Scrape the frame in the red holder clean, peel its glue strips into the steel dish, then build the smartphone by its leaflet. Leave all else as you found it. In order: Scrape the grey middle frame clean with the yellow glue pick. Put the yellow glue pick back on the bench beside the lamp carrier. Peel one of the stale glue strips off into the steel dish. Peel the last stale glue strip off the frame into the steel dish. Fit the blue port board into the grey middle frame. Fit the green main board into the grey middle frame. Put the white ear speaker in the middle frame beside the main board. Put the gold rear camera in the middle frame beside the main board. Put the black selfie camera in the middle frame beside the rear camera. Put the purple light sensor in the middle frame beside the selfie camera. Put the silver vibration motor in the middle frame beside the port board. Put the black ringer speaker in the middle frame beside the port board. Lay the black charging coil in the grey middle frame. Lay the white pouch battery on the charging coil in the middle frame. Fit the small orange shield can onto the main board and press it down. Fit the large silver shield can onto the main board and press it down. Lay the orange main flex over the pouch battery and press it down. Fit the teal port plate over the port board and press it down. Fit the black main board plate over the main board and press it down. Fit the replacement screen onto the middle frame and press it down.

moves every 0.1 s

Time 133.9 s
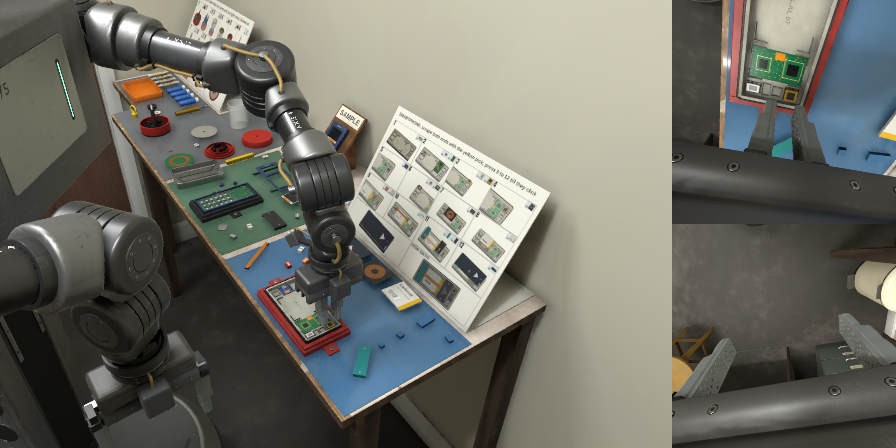C536 R444657357500600500581500559110e418563308 L496687434500600500584500554017e470593483

L493486515500501500500
L486488530500504500500
L479494544500506500500
L475499553500507500500e510494560
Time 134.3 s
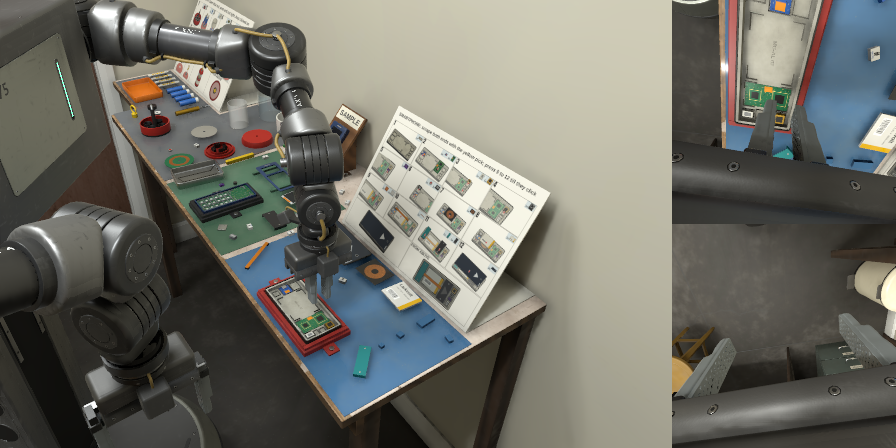C536 R444657356500600500581500559110e418563308 L490684446501600500587500550017e474590496

L474500555500507501500e506494559
L474500555500507501500
L474500554500506501500
L474500554500506500500
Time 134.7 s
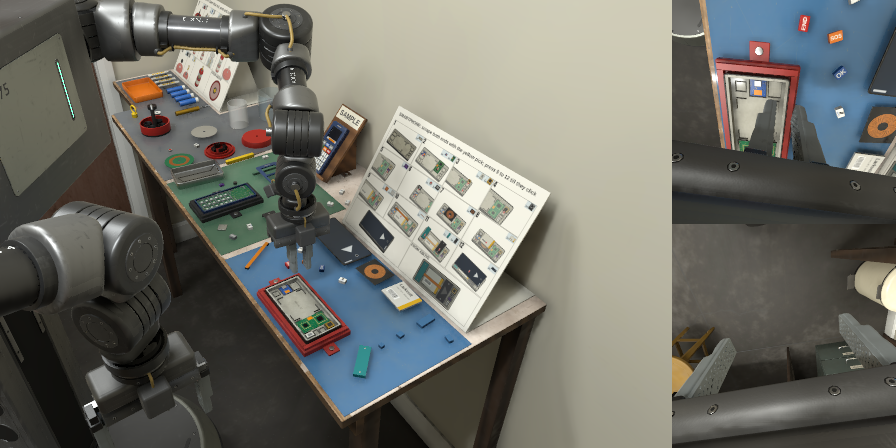C536 R444657356500600500581500559110e418563308 L481684467500600500591500542017e475588519

L474500554501507500500
L474500555501507501500e490496553
L474500554500507501500e487496551
L475500555500507501500e483497553
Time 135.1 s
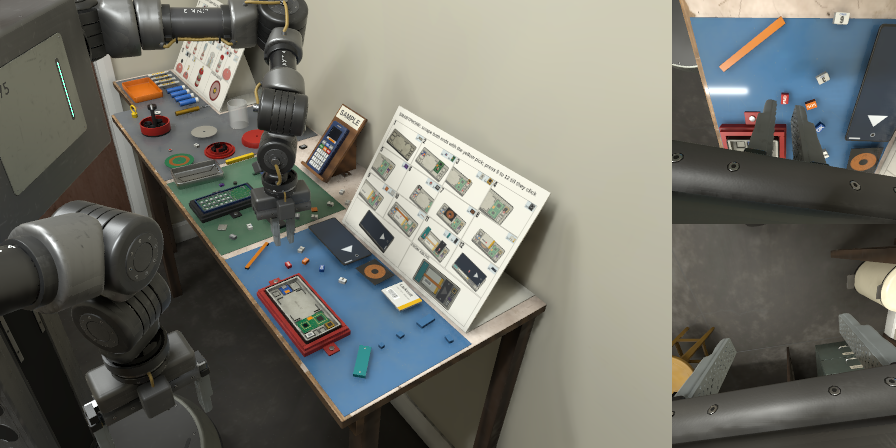C536 R444657357500600500581500559110e418563308 L471684488500600500594500533017e472587540

L478500556500507500500e479498554
L484500557500507500500e476495553
L490501558500507500500e471496555
L495500559501507501500e468495554
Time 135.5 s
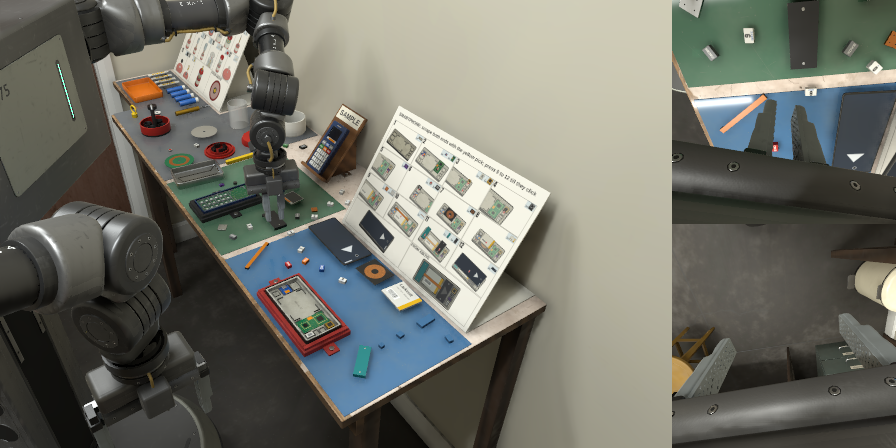C536 R444657357500600500581500559110e418563308 L466684507500600500597500525017e463586561

L496499560501507501500
L493501559500506500500
L489500559500506500500
L485500558500506500500
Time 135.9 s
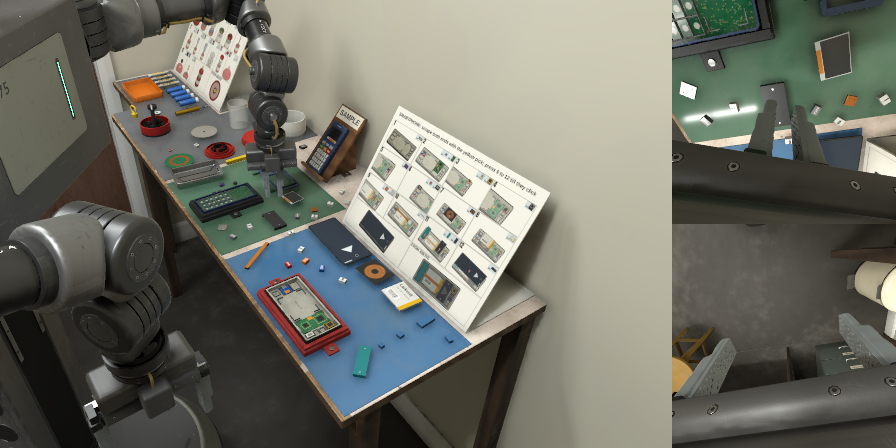C536 R444657357500600500581500559110e418563308 L462684533500600500599500516017e447585581

L481499556501506500500
L475500553501506500500
L468500549500506500500
L460500542500506500500
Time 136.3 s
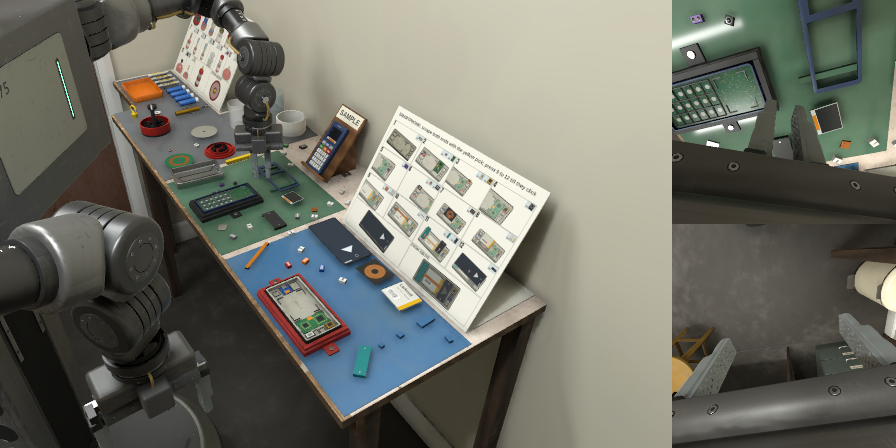C536 R444657357500600500581500559110e418563308 L452684553500600500600500508017e427585596

L454500537500506500500
L453504532501506500500
L457510528500505500500
L472518518
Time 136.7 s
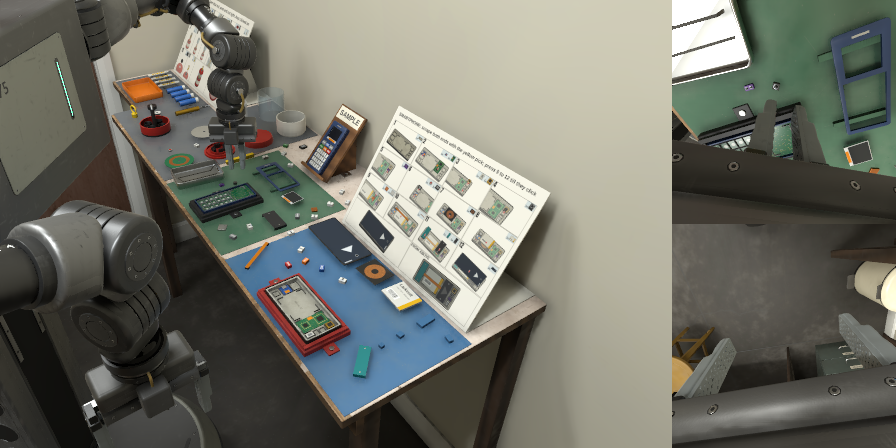C536 R444657357500600500581500559110e418563308 L435686565500600500600500500017e404585605

L488523509500501500500
L499517502
L501508500
hold
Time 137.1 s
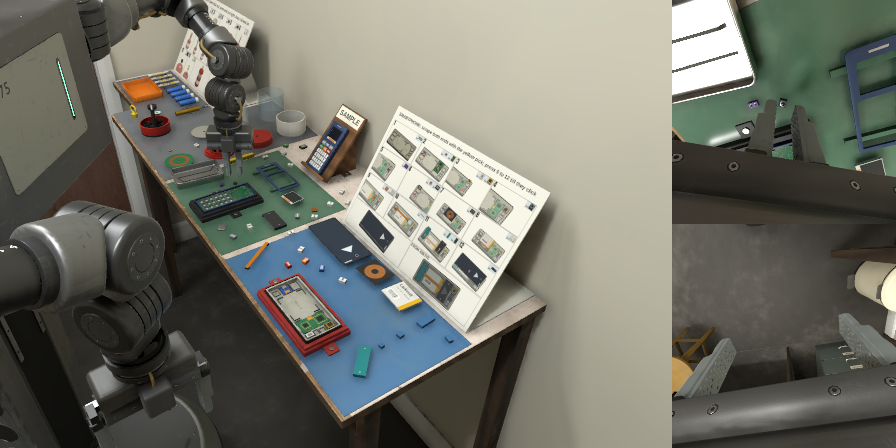C536 R445657357500600500581500559110e418563308 L434692567500600500600500500017e402586606

hold
hold
hold
hold
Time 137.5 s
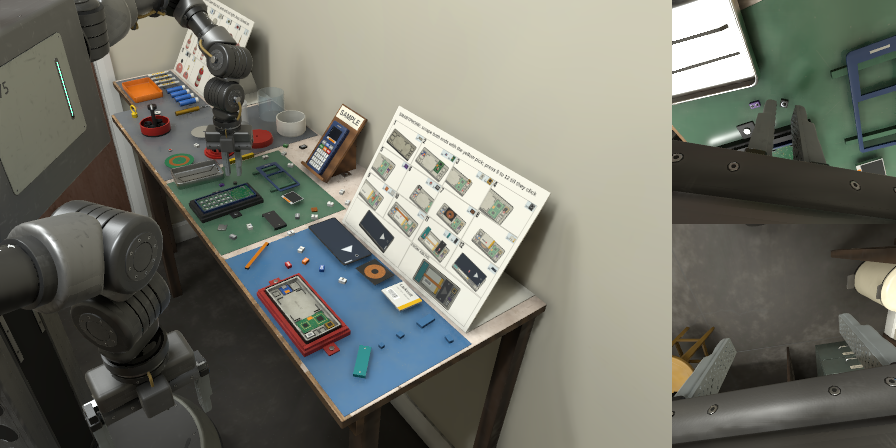C536 R444657357500600500581500559110e418563308 L434692567500600500600500500017e402586606

L502500499
L501499499
hold
hold
hold
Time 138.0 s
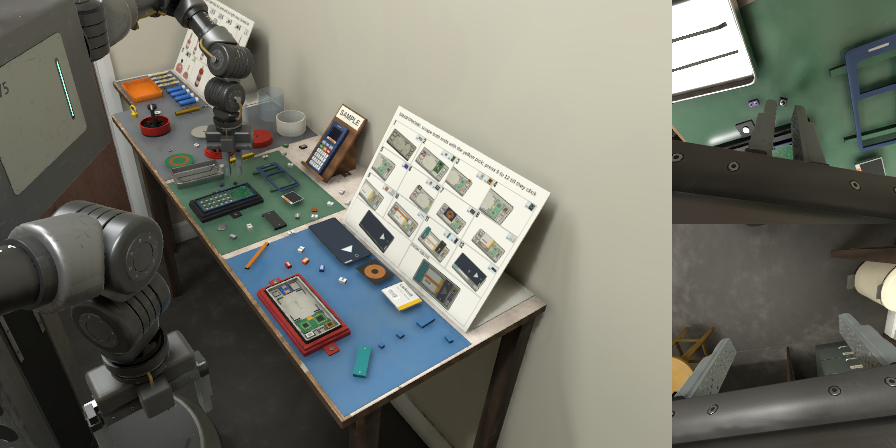C536 R444657357500600500581500559110e418563308 L434691566500600500600500500017e403586606

L500507500500499500497
L500514499500498500500
L499517499
L500514500
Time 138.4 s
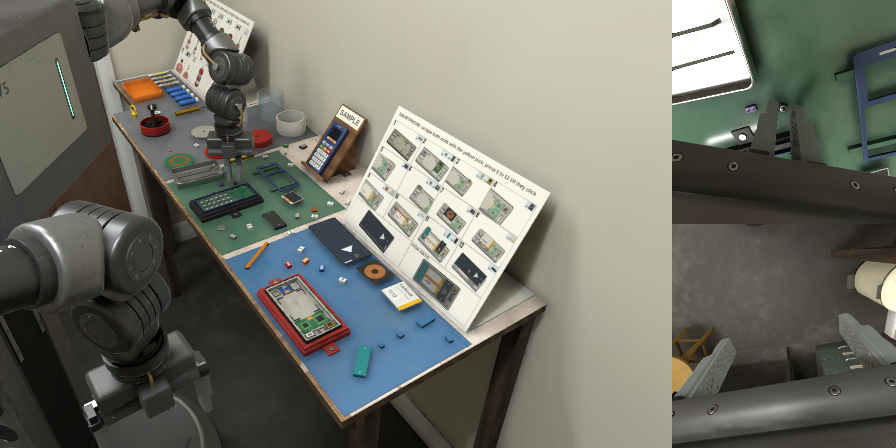C536 R444657357500600500581500559110e418563308 L434696566500600500600500501014e405588605

L500508500
hold
hold
hold
L500500500500500500497
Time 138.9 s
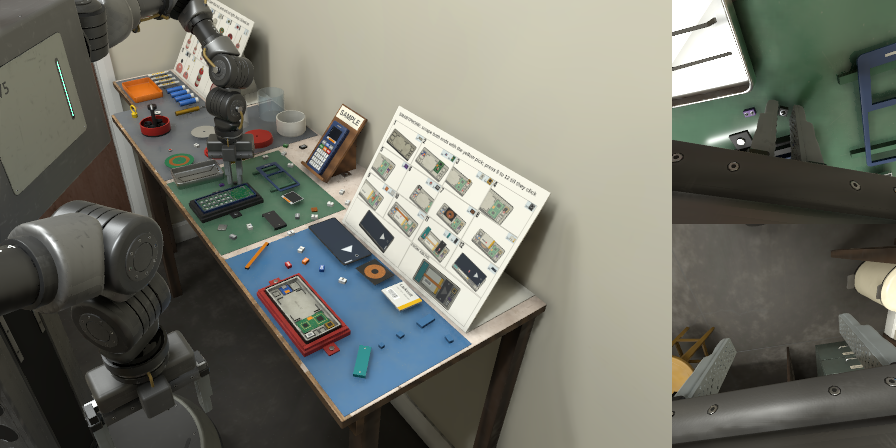C536 R444657357500600500581500559110e418563308 L434698566500600500600500501014e406588605

hold
hold
L500500500500500500497
hold
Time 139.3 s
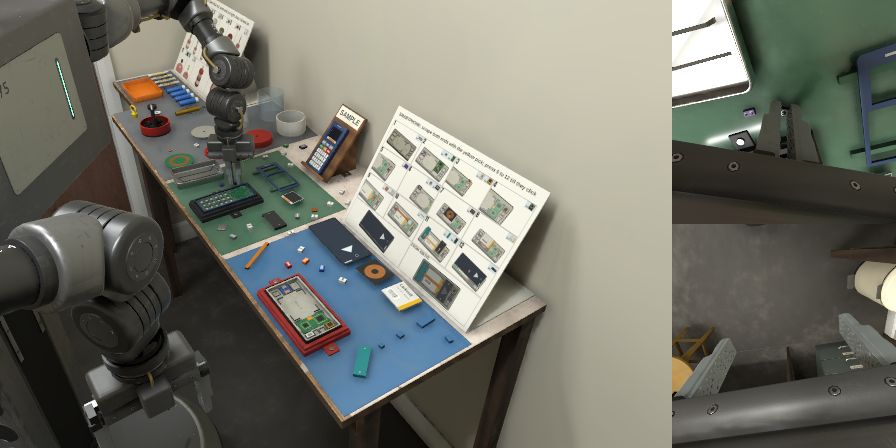C536 R444657357500600500581500559110e418563308 L434698566500600500600500501008e406588605

L500500500500500500497
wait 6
L499499500
hold
hold
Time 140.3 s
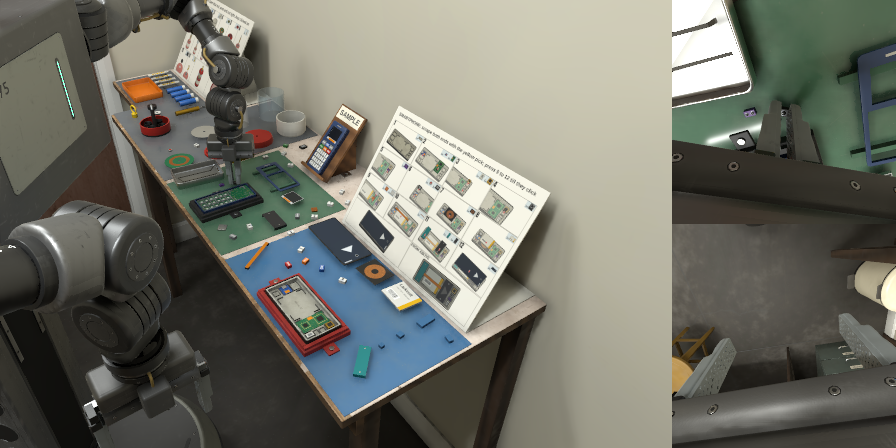C536 R444657357500600500581500559110e418563308 L434698566500600500600500501008e406588605

L500500500
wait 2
L500487500
L501473499
L510464493500499500500
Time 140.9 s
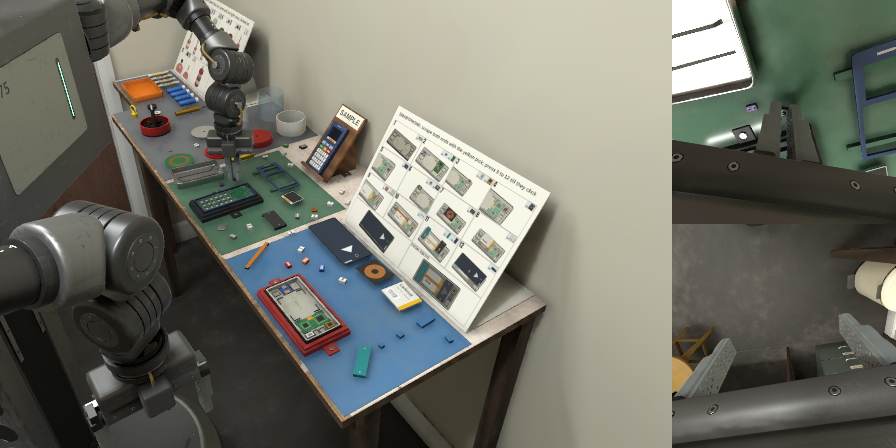C536 R445657357500600500581500559110e418563308 L434693566500600500600500501008e403587605

L521466486500497500500
L536478477500496500500
L547491469500495500500
L549499462500494501500
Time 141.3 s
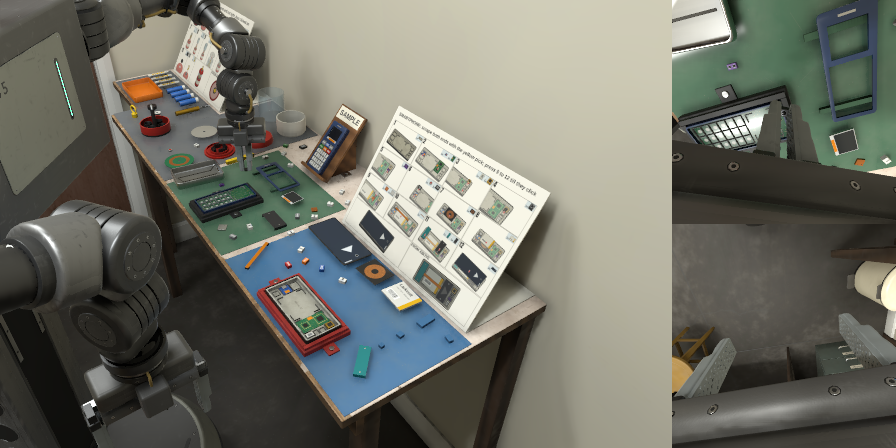C536 R444657357500600500581500559110e418563308 L443684560501600500600499505008e414586602

L545500457500494501500
L535499450500494500500
L526499445500494500500
L520500442500494500500
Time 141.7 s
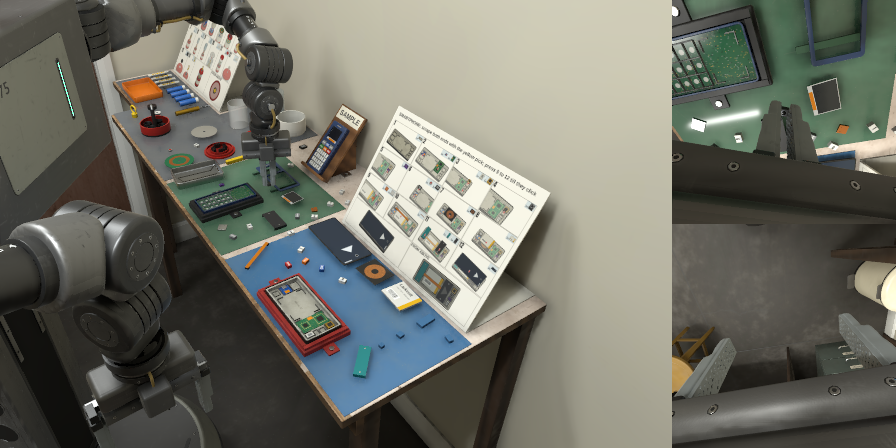C536 R444657357500600500581500559110e418563308 L460684540500600500599500514008e438588589

L517500440500494500500
L511500439500494499500e548503450
L507500438500493499500
L504500439500493500500
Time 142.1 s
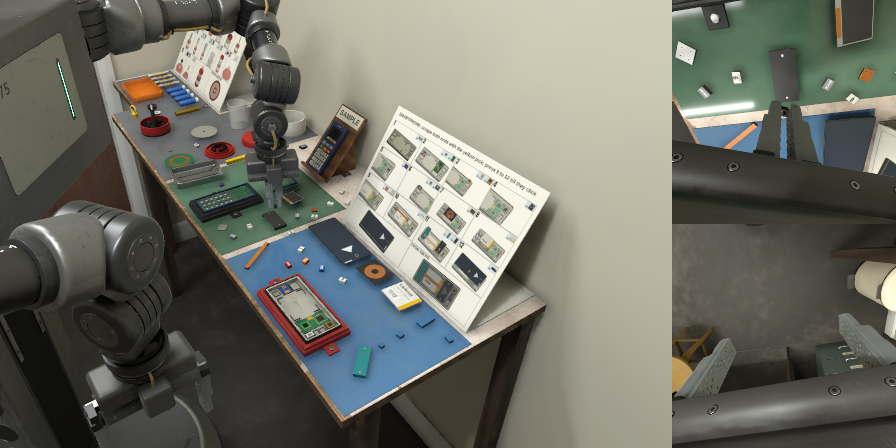C536 R445657357500600500581500559110e418563308 L465684517500600500597500523008e456589571

L504499438500493500500e537500442
L508499440500493500500e533494440
L514500440499493500500e528494439
L519500442499493500500e522497441
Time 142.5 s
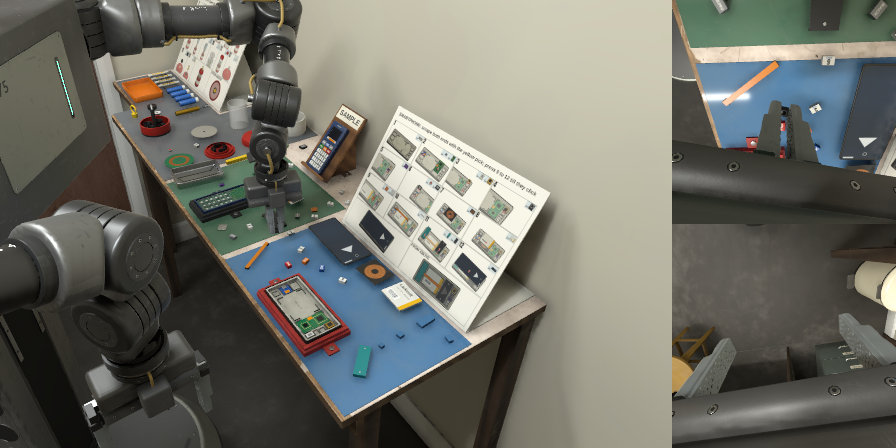C536 R444657357500600500581500559110e418562308 L468684493500600500595500532008e469588547

L521500443500493500500e517503444
L524499443500493500500e513503445
L524500443500493500500e510502443
L525500443499493500500
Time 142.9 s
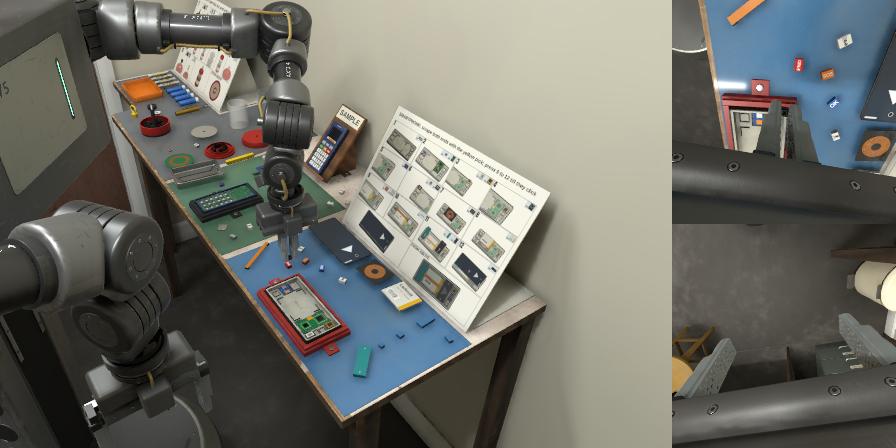C536 R444657357500600500581500559110e418563308 L476684474500600500592500540008e475589525

L525500443500493499500
L526499444500493499500
L525500445500494499500
L525500446499494500500
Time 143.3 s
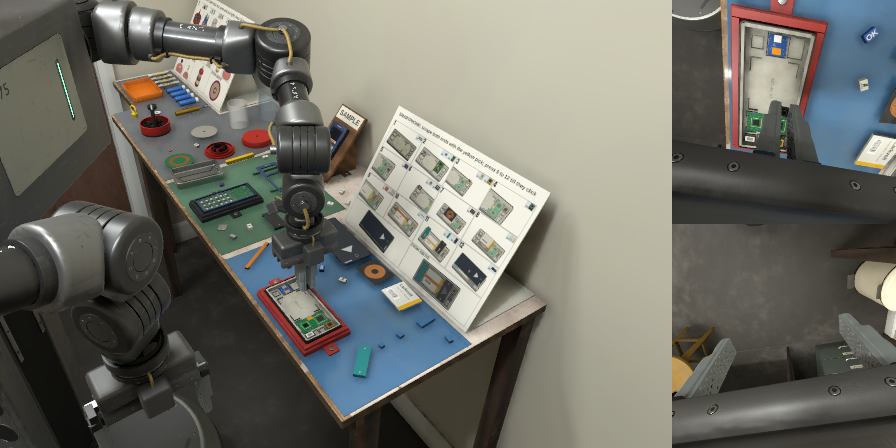C536 R444657357500600500581500559110e418563308 L486684449500600501587500549008e475590503

L523503449499494500500
L516510465500495499500
L508518482
L503516496
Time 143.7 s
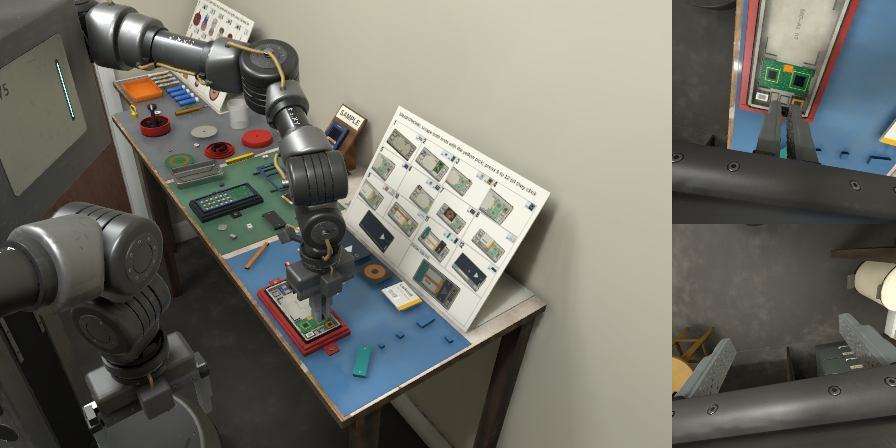C536 R444657356500600500581500559110e418563308 L493687434500600501584500555008e471594485

hold
hold
hold
hold
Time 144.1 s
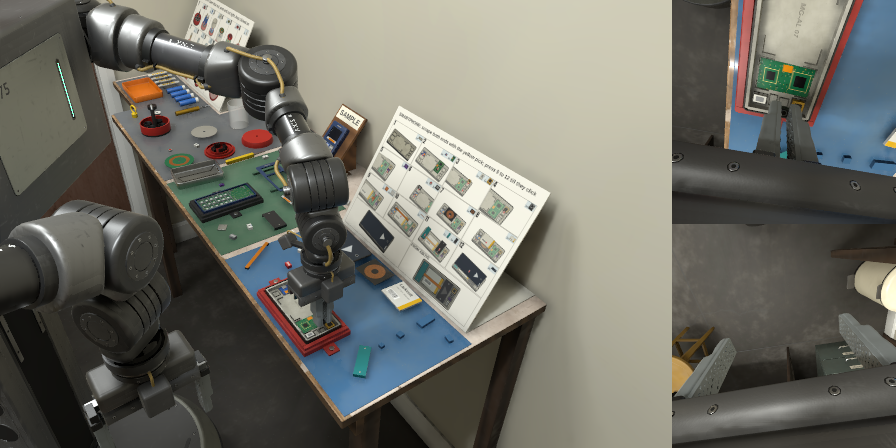C536 R444657357500600500581500559110e418563308 L493689434500600500584500555008e470595485

L500504500
L500509501
L500511501
L500508501
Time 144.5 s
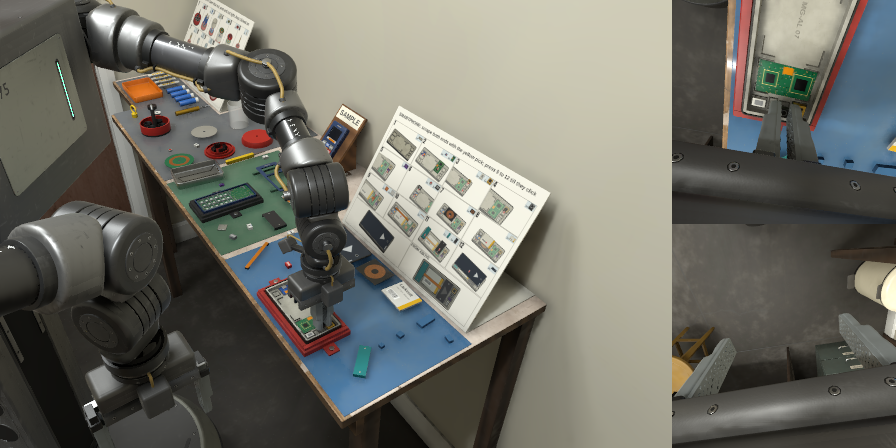C536 R444657357500600500581500559110e418563308 L493692434500600500584500555008e470597484

L500505500
hold
hold
hold
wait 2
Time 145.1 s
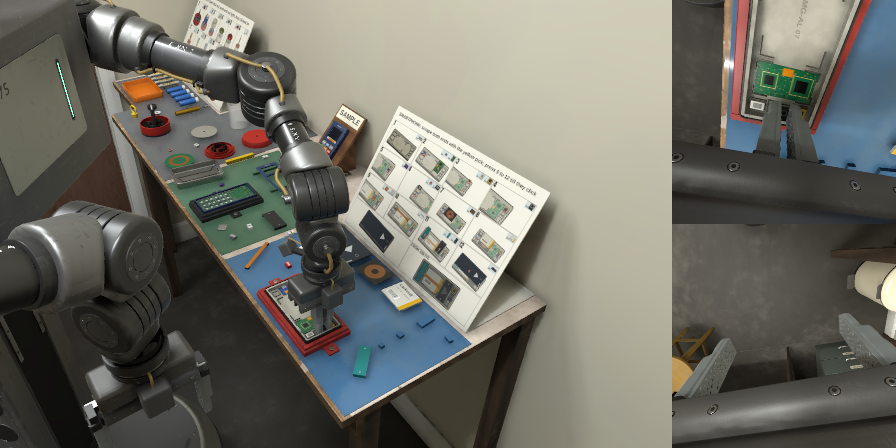C536 R444657357500600500581500559110e418563308 L493693434500600500584500555008e470598484

L499499500
L499499500500500500504
hold
L500500501
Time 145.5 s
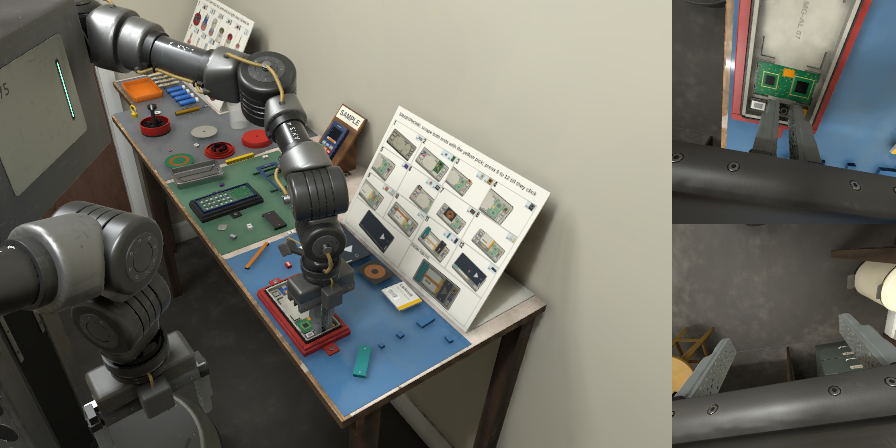C536 R444657357500600500581500559110e418563308 L493693434500600500584500555012e470598484

hold
L500499500
L501494499
L502489497
L503486495e500487495
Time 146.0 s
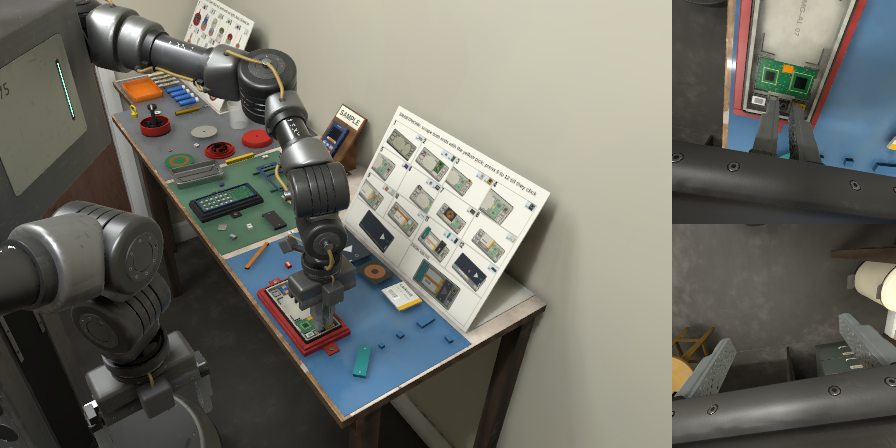C536 R444657357500600500581500559110e418563308 L493691434500600500584500555012e470597484

L503487494
L502491496
L501496498
hold
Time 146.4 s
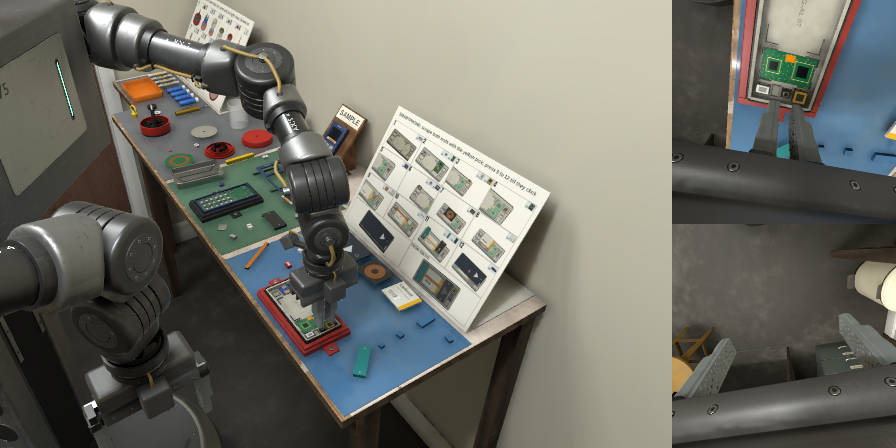C536 R444657356500600500581500559110e418563308 L494688432500600500584500554012e470594482

hold
hold
L496492507500503500500
L491486516500506500500
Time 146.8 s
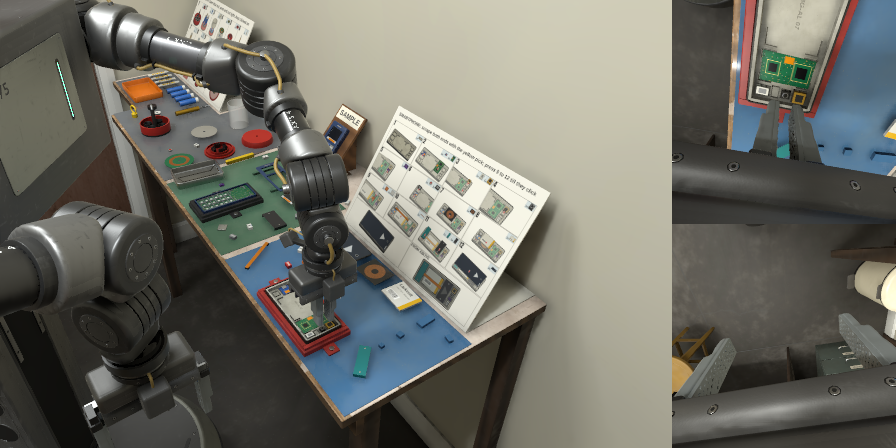C536 R444657356500600500581500559110e418563308 L493686434500600501585499553012e470593483

L483487532500511500500
L476495544500515500500
L471499553500518501500
L470500554500519501500
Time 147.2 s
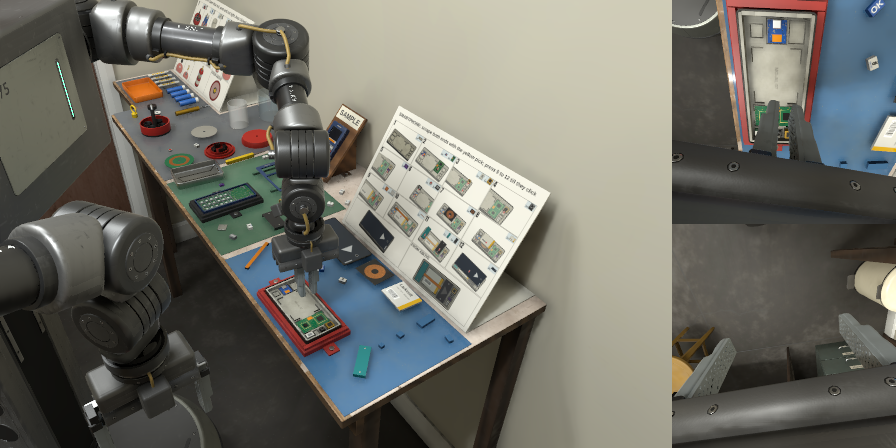C536 R444657357500600500581500559110e418563308 L484684450500600500594499535012e475590502

L470500554500519501500e503493555
L470500554500520500500
L471500554500520501500
L472500555500520501503
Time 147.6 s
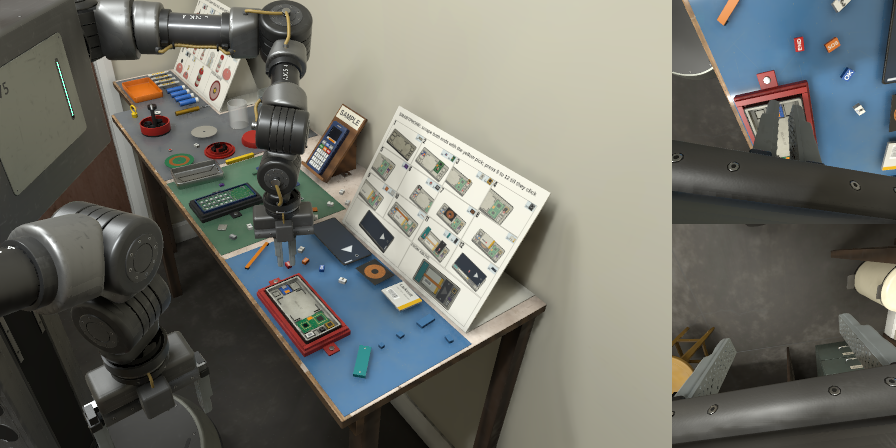C536 R444657356500600500581500559110e418563308 L473684471500600500600500509012e475587523

L476500556500520501500
L479500555500520500500
L484501556501521500500e485495553
L488501558501521500500e481493553
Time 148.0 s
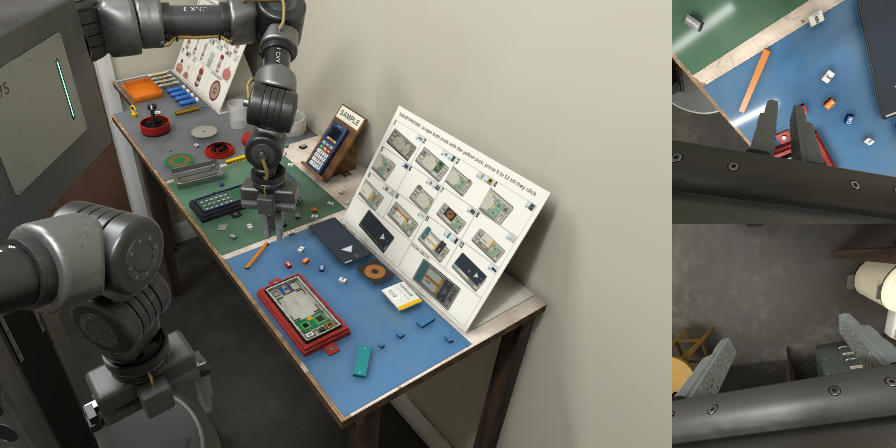C536 R444657357500600500581500559110e418563308 L466684490501600500599499485015e471586544

L494500559500520501500e476491555
Re500502500 L498499560500519501500e471494557
L496500560500519501500e466497556
L492500560500519500500e462496553
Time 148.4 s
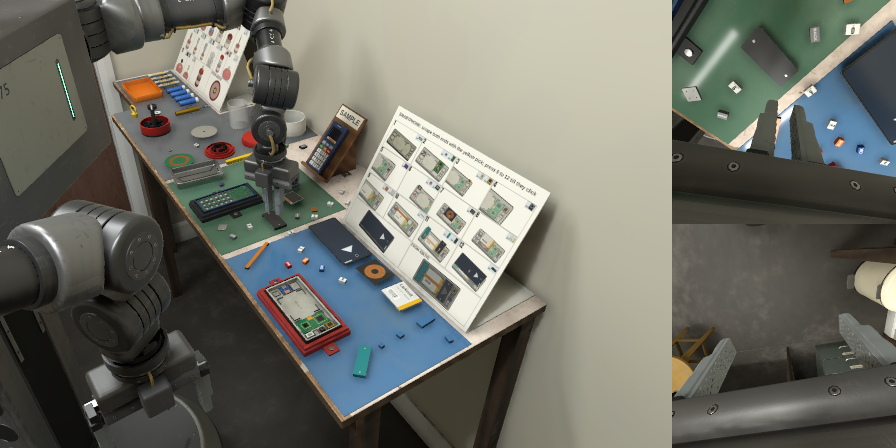C536 R445657357500600500581500559110e418563308 L464684516500600500590500456015e460584566

L484501558500517500500
L477499556500516499500
L470500554501515500500
L467500552501515500500
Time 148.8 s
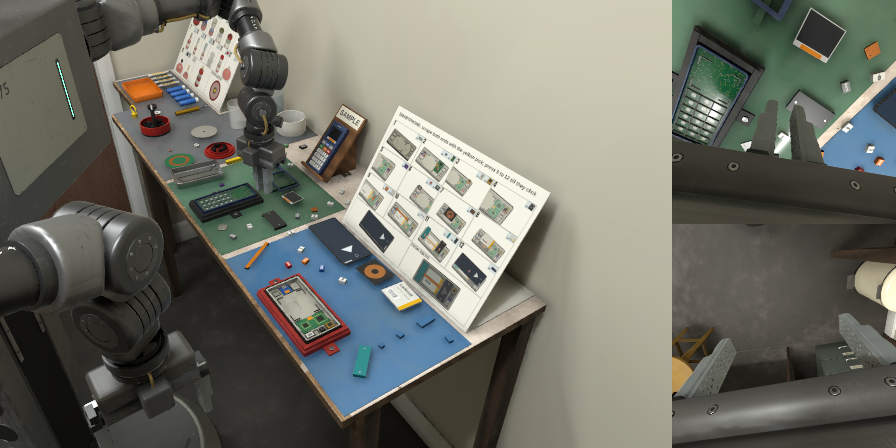C536 R444657357500600500581500559110e418563308 L457684535500600500580500440015e442583586

L462500548500515500500
L457500543500516500500
L451500536500516500500
L448501531501516500503
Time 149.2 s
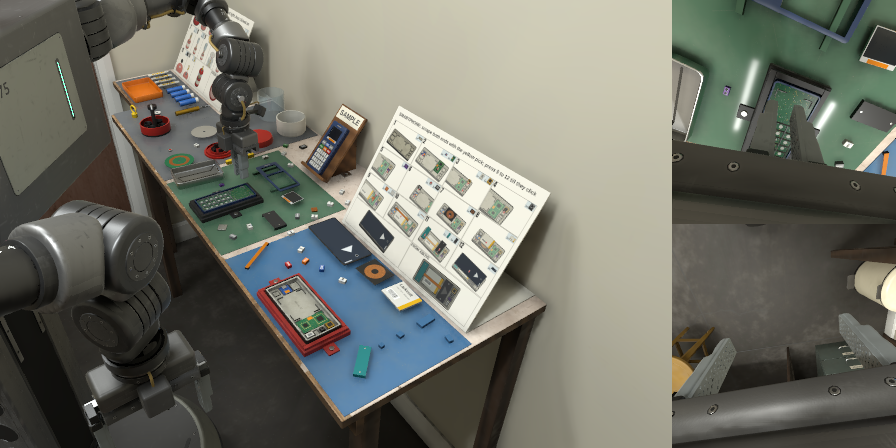C536 R444657357500600500581500559110e418563308 L439684554500600500564500423015e418585600

L448504528500515500500
L452509524500514500500
L468517516500509500500
L485523507
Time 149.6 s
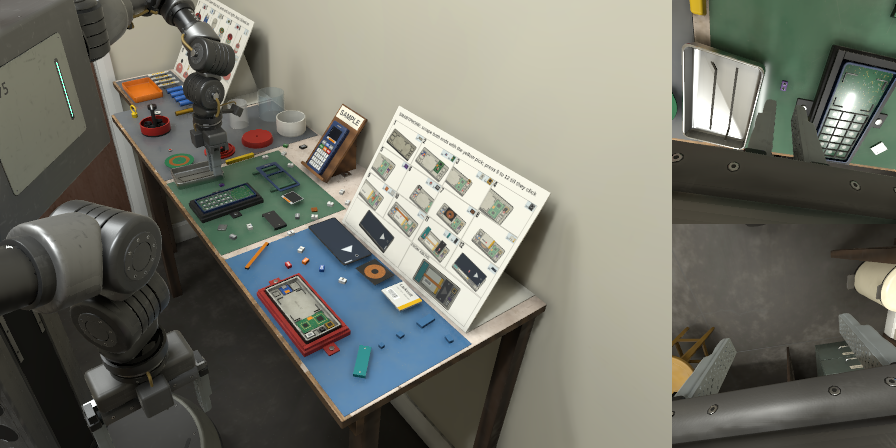C536 R444657357500600500581500559110e418563308 L423688562500600500551499414018e396586607

L498518502
hold
L501501500
L499500500500500500500
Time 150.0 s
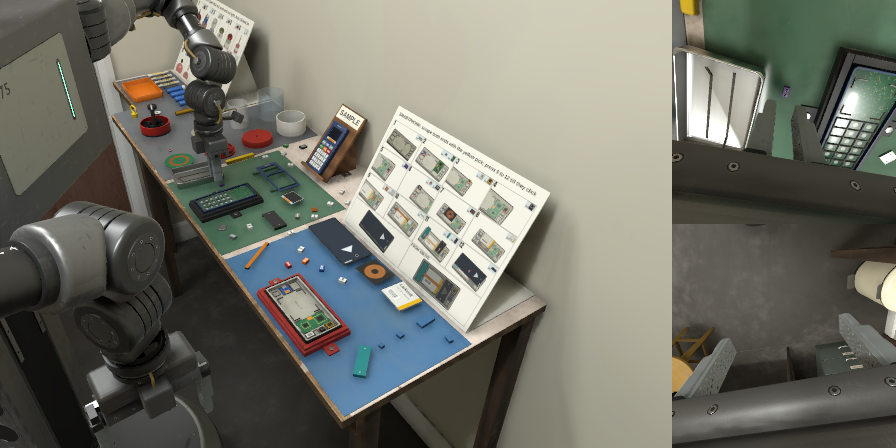C536 R445657357500600500581500559110e418563308 L423692562500600500551500414018e398587607

hold
L502504501500500500497
L507510503
L507514504
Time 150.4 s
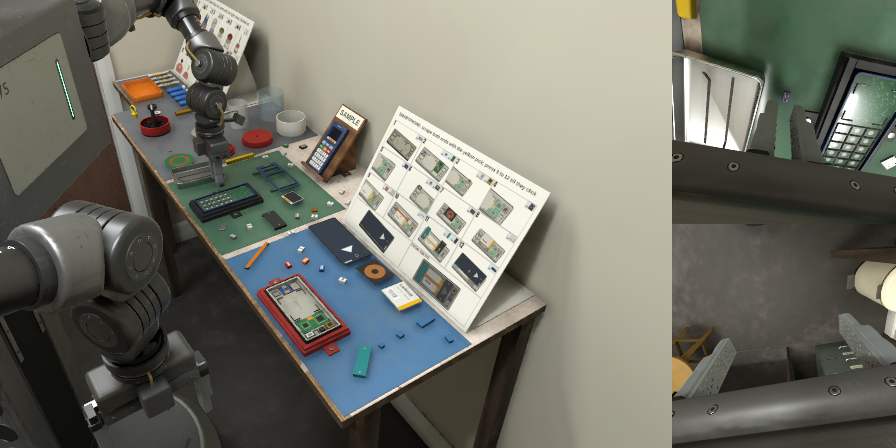C536 R444657357500600500581500559110e418563308 L424694563500600500551500414015e399587606

L505514503
L501511501
hold
hold
